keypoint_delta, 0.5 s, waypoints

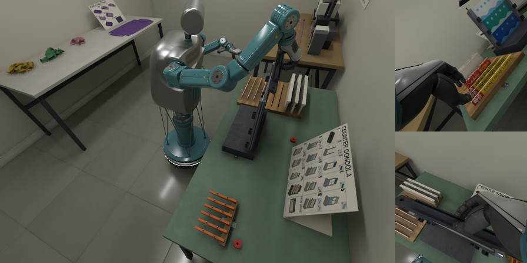R 339 397 742, -15 83 54, 84 39 -38, 11, tips 15 34 124, 24 58 125, 6 63 125. L 301 719 1380, 36 87 -35, -62 50 60, 30, tips 15 -25 125, 23 -70 125, 6 -69 125. Base. Camera 1600, -4 74 67, 100 5 0

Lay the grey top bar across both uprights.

R491522507506504496487496505t502516495i498491496m499492497 L500500500497503503502498498t500501500i500500500m500500500 B500500500
